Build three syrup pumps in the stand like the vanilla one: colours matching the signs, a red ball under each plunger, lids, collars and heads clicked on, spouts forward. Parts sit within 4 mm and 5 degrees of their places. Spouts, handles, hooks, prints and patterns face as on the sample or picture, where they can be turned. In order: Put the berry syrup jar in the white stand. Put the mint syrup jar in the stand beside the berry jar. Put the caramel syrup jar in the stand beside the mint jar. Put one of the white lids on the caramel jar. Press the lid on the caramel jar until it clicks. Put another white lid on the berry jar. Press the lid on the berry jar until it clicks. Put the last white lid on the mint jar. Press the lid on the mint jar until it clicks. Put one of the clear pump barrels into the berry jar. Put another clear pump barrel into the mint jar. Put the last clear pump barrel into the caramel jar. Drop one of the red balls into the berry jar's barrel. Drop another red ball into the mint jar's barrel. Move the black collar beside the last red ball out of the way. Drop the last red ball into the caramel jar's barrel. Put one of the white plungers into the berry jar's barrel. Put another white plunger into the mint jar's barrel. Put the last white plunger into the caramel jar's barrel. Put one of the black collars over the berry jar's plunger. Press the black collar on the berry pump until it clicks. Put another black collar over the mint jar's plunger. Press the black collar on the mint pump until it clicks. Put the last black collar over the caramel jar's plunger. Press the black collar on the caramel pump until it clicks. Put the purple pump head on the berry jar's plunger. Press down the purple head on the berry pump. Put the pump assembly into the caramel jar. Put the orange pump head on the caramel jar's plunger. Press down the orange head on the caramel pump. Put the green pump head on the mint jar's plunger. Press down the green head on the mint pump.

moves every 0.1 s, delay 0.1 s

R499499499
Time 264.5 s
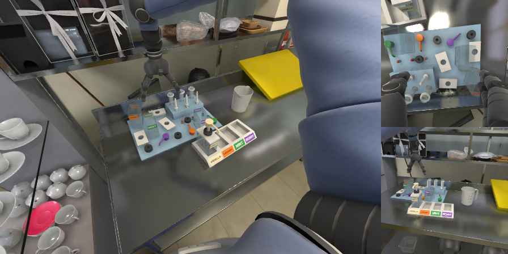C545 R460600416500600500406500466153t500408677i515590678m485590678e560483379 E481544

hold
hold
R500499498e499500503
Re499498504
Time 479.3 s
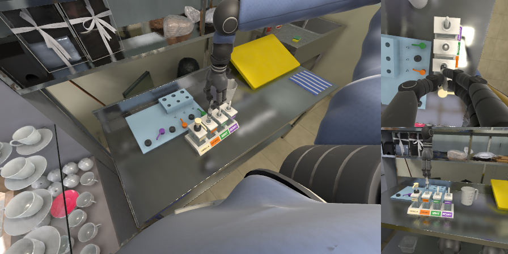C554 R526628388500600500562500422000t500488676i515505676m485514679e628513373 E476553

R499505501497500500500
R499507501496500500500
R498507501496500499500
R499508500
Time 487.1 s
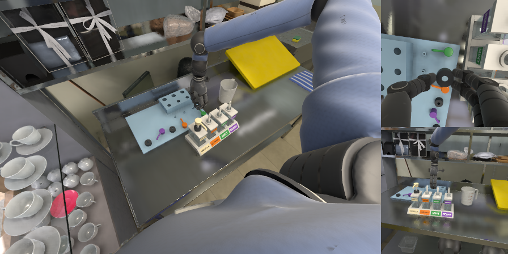C554 R510659419499600501562501422033t500471677i515526678m485526679e603529391 E476553

R539462493t500508498e537486478
R542467492e541489475
R544469492e542494473
R546471492e543498471
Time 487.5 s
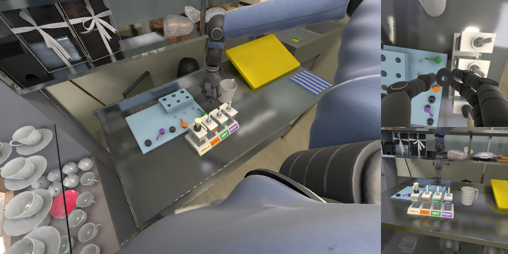C554 R526645417499600501562501422033t500470677i515526678m485525679e620523381 E476553

R546473492e540501471
R546477492e539504470
R544481493
R537490493
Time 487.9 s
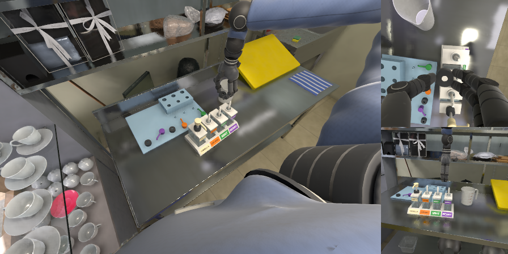C554 R545635414499600500562501422033t500470677i515526678m485525678e638523368 E476553

R528500494
R517511497
R509518498
R503516498
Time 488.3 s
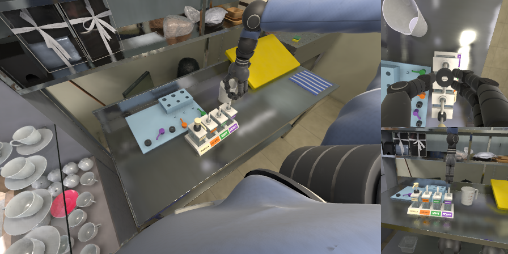C554 R556636413499600500562501422033t500470677i515526678m485525678e647527361 E476553

R500511498
R499504498
hold
hold
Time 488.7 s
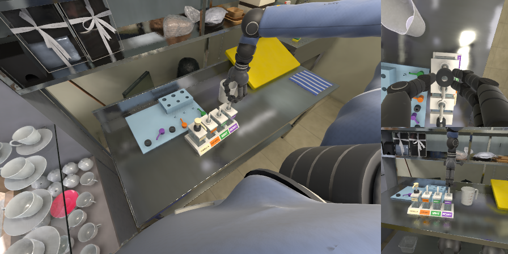C554 R556641413500600500562500422033t500470677i515526678m485525678e647529361 E476553

hold
R499499499
hold
hold
hold
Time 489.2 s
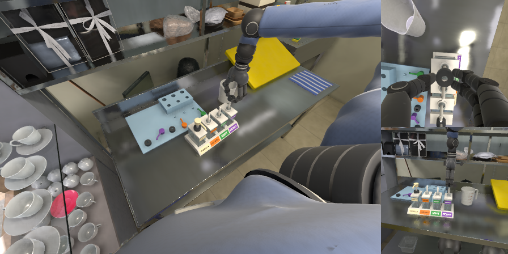C554 R556641413500600500562500422033t500470677i515526678m485525678e647529361 E476553

R500502498
R499507499
R499511499e498501502
R499511499
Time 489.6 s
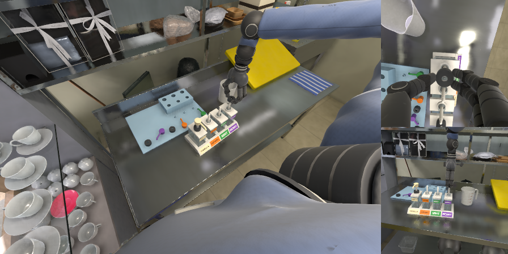C554 R556643413500600500562500422033t500470677i515526678m485525678e647530361 E476553

R499511499
R499512498
R499515498
R500518499
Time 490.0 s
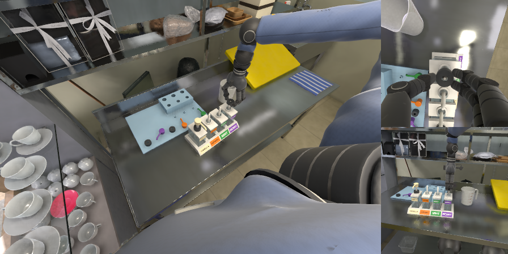C554 R556649413500600500562500422033t500470677i515526678m485525678e646531362 E476553

R500520499
R499520499
R499515498
R500509498i500494498m500494498
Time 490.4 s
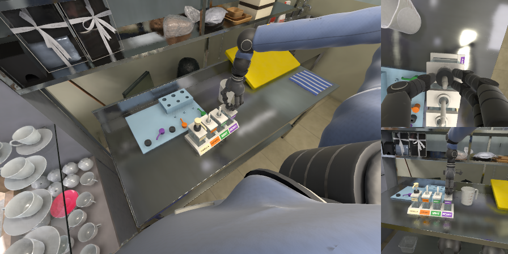C554 R556658413500600500562500422033t500470677i515526678m485525678e645533364 E476553

R500503498
hold
hold
Rt500506498i500496499m500495499
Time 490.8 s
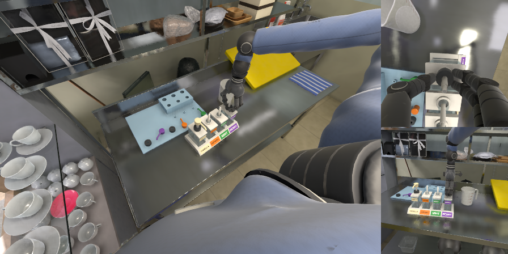C554 R556659413500600500562500422033t500470677i515526677m485525678e645535364 E476553

R499498499t500502500i500499500m500498500
Rt500499500i500501500m500501500
R499496499t500498500i500502500m500502500
R499491499t500497500i500503500m500503500
R499486499t500496500i500504500m500504500e501494498
R498484499t500496500i500506500m500508499
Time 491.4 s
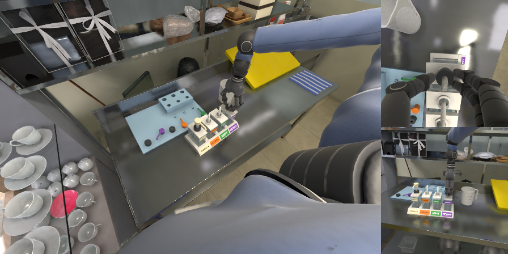C554 R556657413500600500562500422039t500468677i515529678m485528679e645534364 E476553

R498485499m500506499
R499491499
Rm500501500
hold
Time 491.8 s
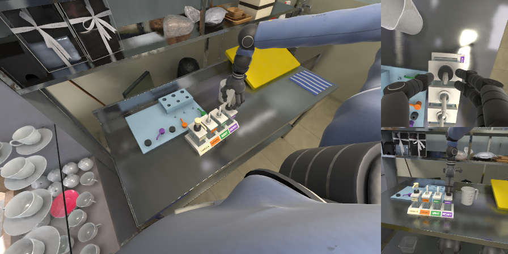C554 R556653414500600500562500422048t500464677i515534678m485534678e645532364 E476553

hold
Rt500505500i500497500m500496500
R499499498t500513500i500489500m500488500
Rm500488500
R499500498t500513500i500489500m500488500
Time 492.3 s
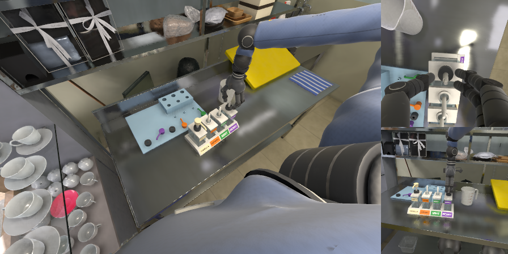C554 R556653413500600500562500422039t500469677i515531678m485531678e645532364 E476553

R500500499t500506500i500489500m500490500
R500500499t500506500i500496500m500495500
R499500499i500496500m500496500
R499500498t500503499i500499500
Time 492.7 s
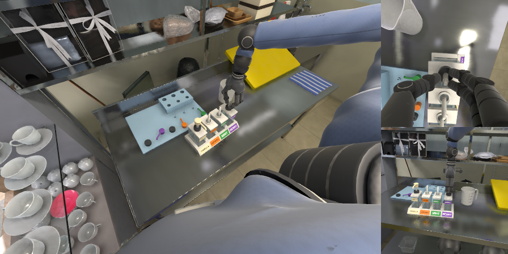C554 R556654414500600500562500422015t500481677i515518678m485518678e645532364 E476553

R499500498t500507497i500495498m500494498
R500500498t500501500i500498500m500499500
Rt500499501
R500500499
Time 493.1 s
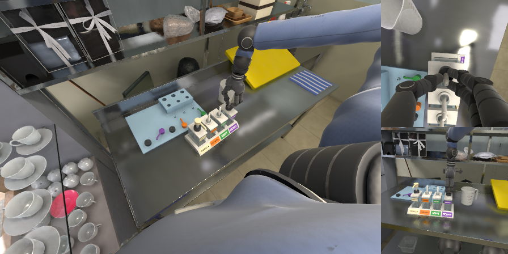C554 R556654413500600500562500422007t500486675i515516677m485514677e645532364 E476553

R499501499
R499503498t500499500
R499505498
R499508498
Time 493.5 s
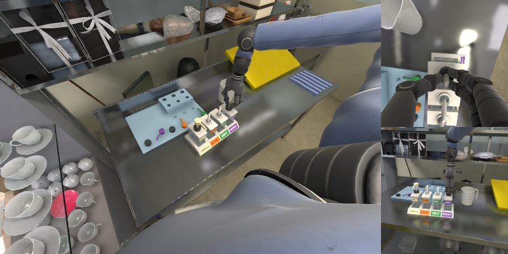C554 R556655414500600500562500422009t500484677i515515678m485515678e645533364 E476553

R499512499i500501501
R499515499
R499516500i500502502m500503502
R499517500t500503499i500502502m500502502
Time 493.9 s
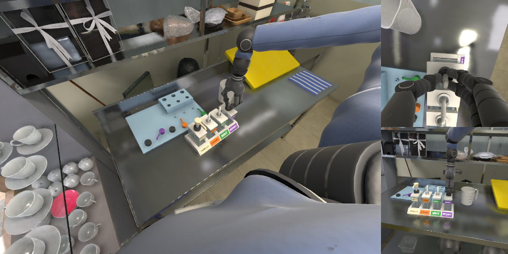C554 R556656414500600500562500422009t500483676i515514676m485514676e644533366 E476553

Rt500506498i500499501m500499501
Rt500511496i500495499m500495499
Rt500515494i500492498m500491498
Rt500515494i500491498
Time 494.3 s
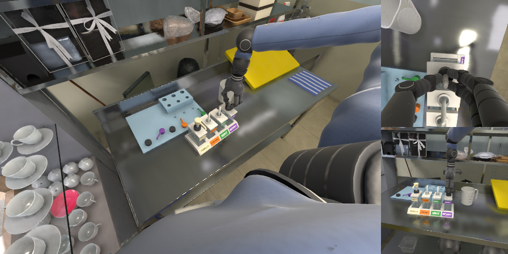C554 R556656415500600500562500422007t500485676i515514675m485514675e644533367 E476553

R500514498t500514494m500491499
R501508497t500503498i500502502m500503502
R501498496t500483502i500520504m500519504
R501481496t500473502i500530504m500525504e504494495
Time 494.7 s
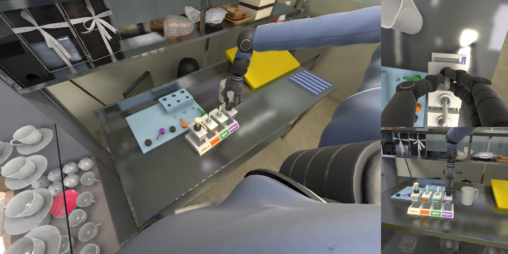C554 R556656415500600500562500422000t500487674i515509674m485510674e645533366 E476553

R499463497t500471503i500531504m500527504e505487493
R496455496i500520501m500521501
R492460495i500509500m500512500
R482469494t500497500i500503500m500506500
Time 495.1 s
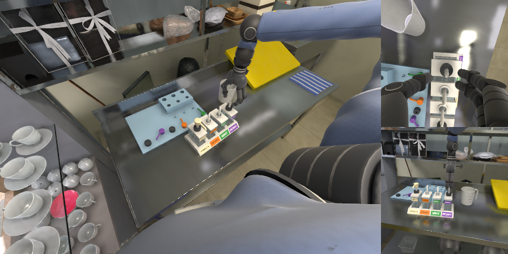C554 R555643413499600501562501422059t500458677i515541678m485539678e646530362 E476553

R471477493
R457486491e472484522
R448492488e463482527
R443497486
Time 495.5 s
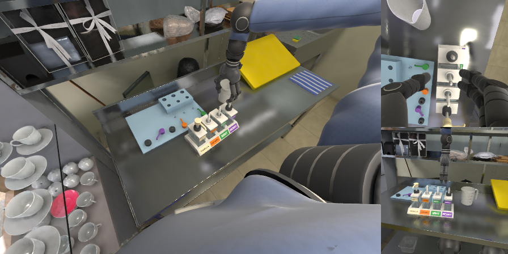C554 R542636410500600500562500422064t500457677i515543678m485542678e639524367 E476553

R443500486
R443502486
R443502486e455493526
R444502486e452492524
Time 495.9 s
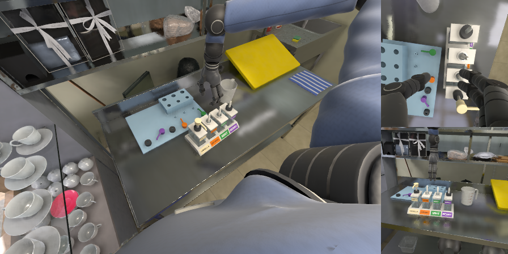C554 R519636405500600500562500422064t500457677i515543678m485542678e621519379 E476553

R444503486e451495523
R445505486e452499521
R447508487
R451514489
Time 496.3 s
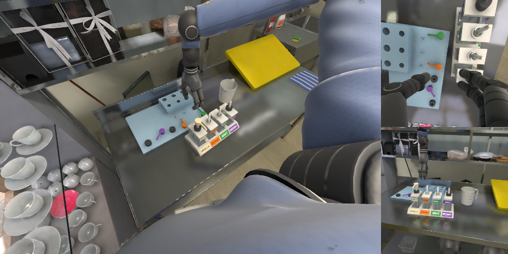C554 R496638399501600500562500422064t500457677i515543678m485542678e599515389 E476553

R456519489
R462525490e461515514
R467531491e464518512
R472538492e468524511
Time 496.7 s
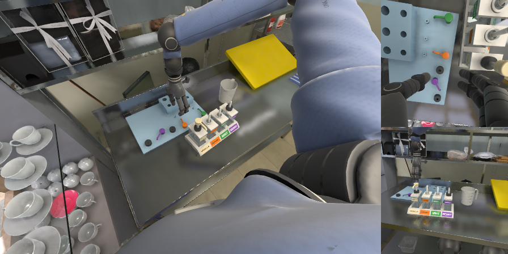C554 R479648395501600500562500422064t500457677i515543678m485542678e580519396 E476553

R477542494
R483547495
R489551497
R494549497e485533505
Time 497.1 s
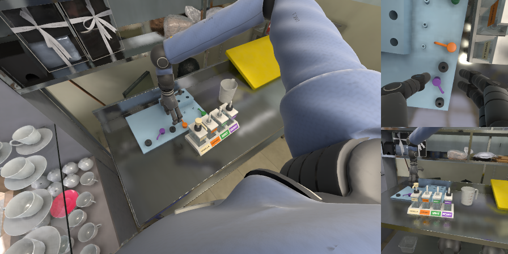C554 R470666393500600500562499422064t500457677i515543678m485542678e567529400 E476553

R498541498
R499527499
R500515499
R500506498
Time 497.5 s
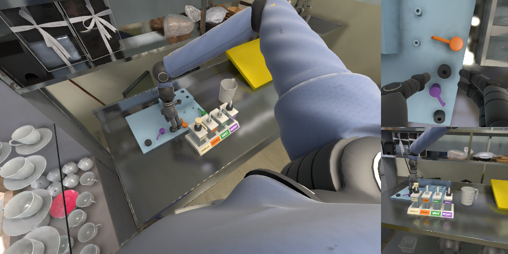C554 R469681393500600500562500422064t500457677i515543678m485542678e562540402 E476553

R500502499
hold
hold
hold
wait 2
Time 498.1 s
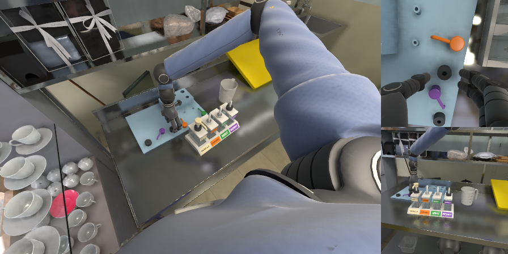C554 R469683393500600500562500422064t500457677i515543678m485542678e562541402 E476553

R499504498t500505500i500495500m500495500
R499509499
R499515499t500505500i500495500m500495500e494510501
R499516499t500506500i500495500m500495500
R499513499t500506500i500495500m500495500
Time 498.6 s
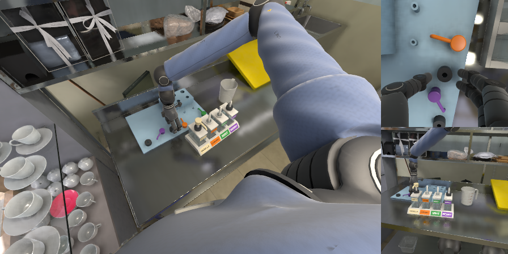C554 R469687393500600500562500422055t500461677i515538678m485538678e561545402 E476553

R500510498t500506500i500495500m500495500
R499503499t500506500i500495500m500495500
R499501499t500506500i500495500m500495500
R499500499t500506500i500495500m500495500
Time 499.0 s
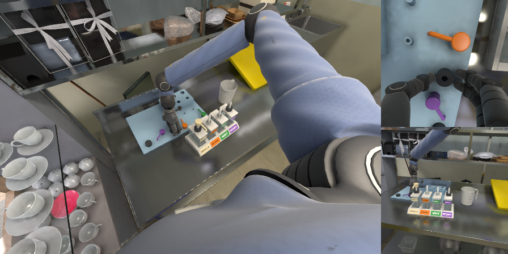C554 R468693393500600500562500422042t500468677i515533678m485533678e560549403 E476553

Rt500506500i500495500m500495500
R500500498t500503500i500495500m500495500
Rt500503499i500499500m500499500
Rt500506498i500497499m500497499
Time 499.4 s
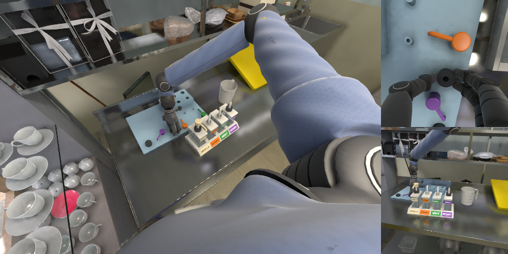C554 R468694394500600500562500422035t500472677i515529678m485529678e560549403 E476553

Rt500509497i500495498m500495498
Rt500509497m500494498
R499497499t500509497i500494498
R499493499
R500482499
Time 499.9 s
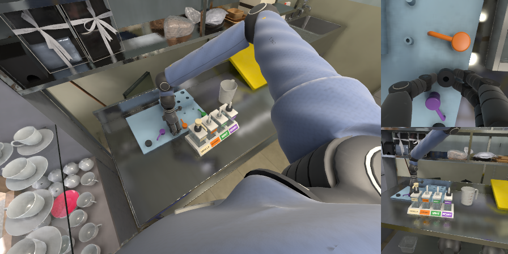C554 R468693393500600500562500422033t500473677i515528678m485529678e560549403 E476553

R501470498
R503457499e511472498
R506449498
R511445500
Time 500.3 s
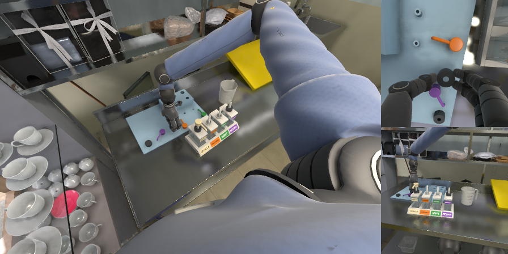C554 R469680393499600500562501422033t500473677i515528678m485529678e563542402 E476553

R517447499
R522449501e530469490
R527453501
R532459501
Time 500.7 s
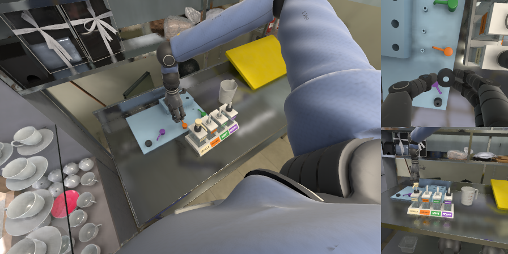C554 R476661394499600501562501422033t500473677i515528678m485529678e574528399 E476553

R537463502
R543469502e547484483
R547472503
R550477503
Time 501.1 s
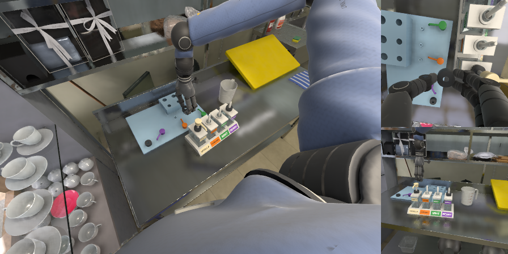C554 R493644396499600500562501422033t500473677i515528678m485529678e592519393 E476553

R552481503
R553482503e553500474
R553483502e551502472
R553485503e551505470
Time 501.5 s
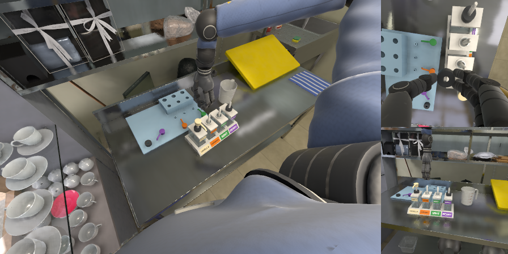C554 R515637398499600500562501422033t500473677i515528678m485529678e614518383 E476553

R552490502e547511470
R545496503e539512474
R536504502
R523513501
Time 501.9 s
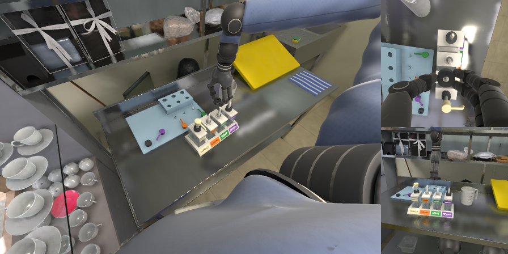C554 R535634400499600500562501422033t500473677i515528678m485529678e634521371 E476553

R512520500
R503518499
R500512499
R499505498
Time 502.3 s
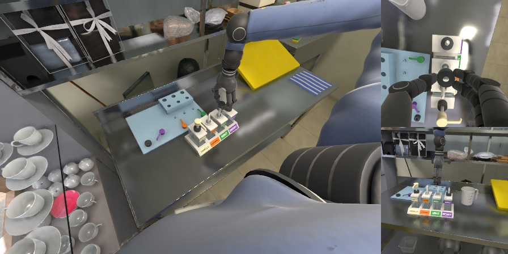C554 R540641400500600500562500422033t500473677i515528678m485529678e639525368 E476553

R500501498
hold
hold
hold
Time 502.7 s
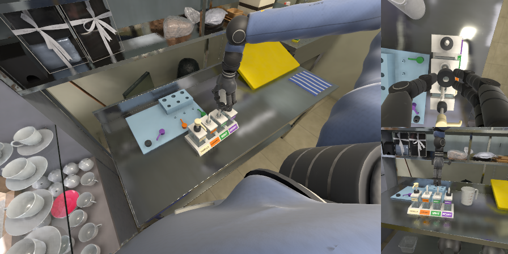C554 R540642400500600500562500422033t500473677i515528678m485529678e639526369 E476553

hold
hold
hold
R498503499
R497507499
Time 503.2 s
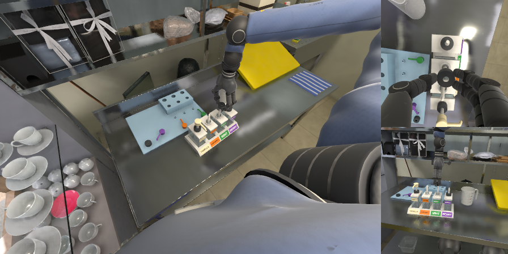C554 R540642400500600500562500422033t500473677i515528678m485529678e639526369 E476553

R498510499
R499511499e497502502
R499511499e500503501
R499511499
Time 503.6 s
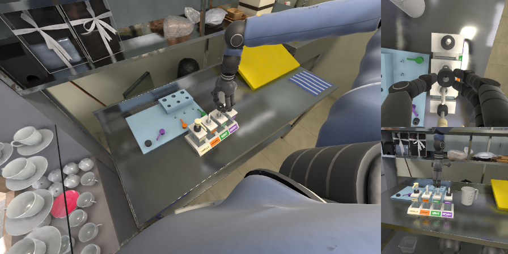C554 R540647400500600500562500422033t500473677i515528678m485529678e637527370 E476553

R499515498
R500519498
R500522498
R499521499
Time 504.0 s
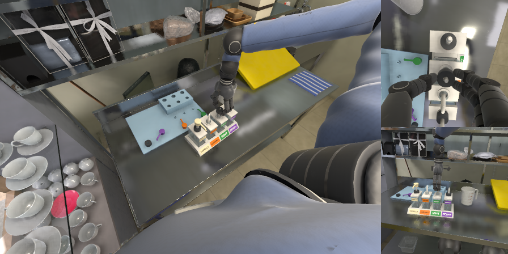C554 R539654400500600500562500422033t500473677i515528678m485529678e636530371 E476553

R499516499
R499509498
R500503498
hold
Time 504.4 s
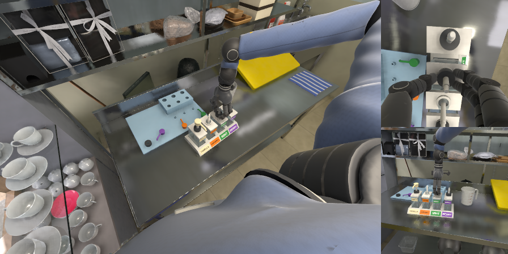C554 R539661400500600500562500422033t500473676i515528678m485529678e635533373 E476553

hold
Rt500506498i500496499m500495499
R500498499t500502500i500498500m500498500
Rt500499500i500501500m500501500
R499496499t500498500i500502500m500502500e501497499
R499491498t500497500i500504500m500504500
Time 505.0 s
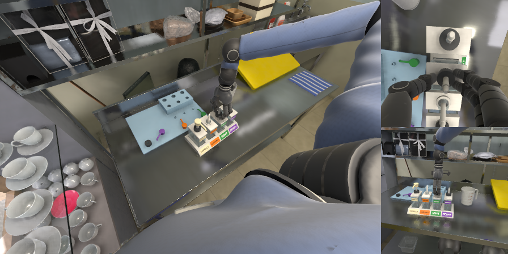C554 R539661400500600500562500422034t500472677i515529678m485529678e635533373 E476553

R499485498t500497500i500504500m500504500
R500484498
R499485498t500496500i500501500m500501500
R499491498i500499500m500499500
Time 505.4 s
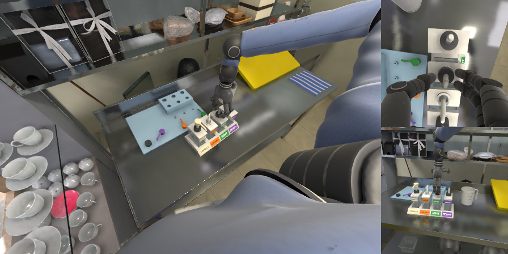C554 R540657400500600500562500422042t500469677i515533678m485533678e636531372 E476553

R499496498i500499500m500499500
hold
hold
Rt500509500i500492500m500492500
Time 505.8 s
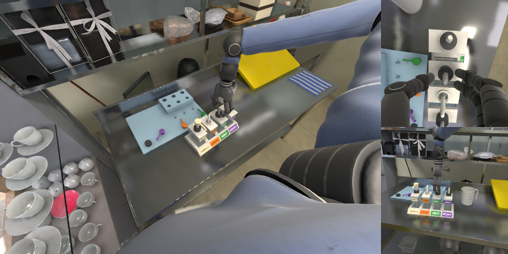C554 R539655400500600500562500422044t500466677i515532678m485533678e636530371 E476553

R500499498t500513500i500488500m500488500
R499500498t500513500i500488500m500488500
R499501499t500506500i500489500m500489500
R499501499t500506500i500495500m500495500
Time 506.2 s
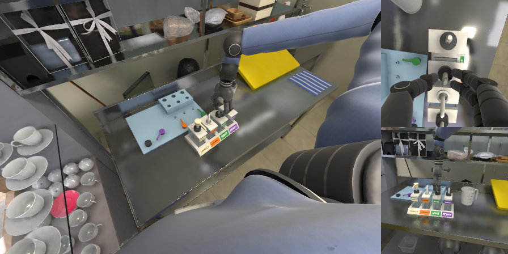C554 R539655400500600500562500422024t500477677i515523678m485523678e636530371 E476553

Ri500495500m500495500
R500500498t500507498i500497499m500496499
R500500498t500501500i500498500m500498500
R499500499
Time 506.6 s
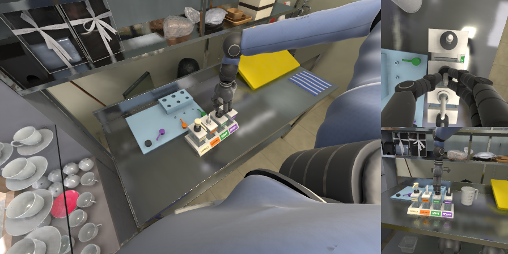C554 R539656400500600500562500422011t500483677i515516678m485516678e636531371 E476553

R499500499
R499502499
R500503498
R499505498
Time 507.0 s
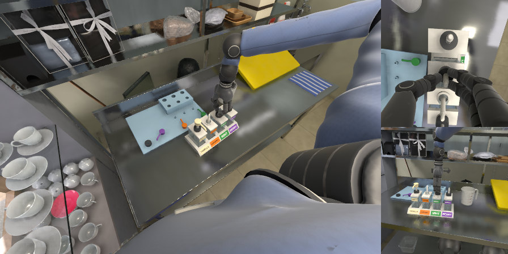C554 R539657400500600500562500422010t500483677i515515678m485515678e636531372 E476553

R499509499
R499513499
R500516499i500502502m500502502
R500517499i500503502
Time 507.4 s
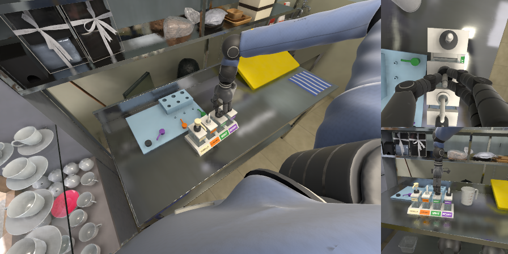C554 R539658401500600500562500422009t500483677i515514676m485514676e635532373 E476553

R500518500t500501499i500504502m500504502e500506501
Rt500504498i500501501m500501501
R500518499t500508498i500498501m500498501
Rt500512496i500494500m500494500
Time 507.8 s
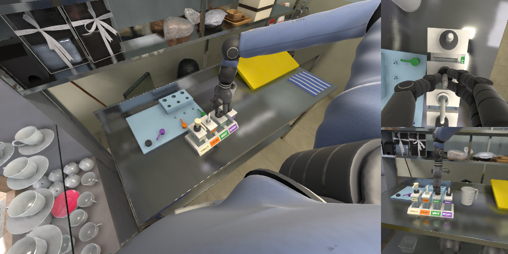C553 R539658402500600500562500422009t500483676i515514675m485514675e635531375 E476553

Rt500519492i500489497m500488497
R500516499t500521490i500487496m500486496
R501510498t500509496i500498500m500498500
R501500498t500488500i500516503m500516503
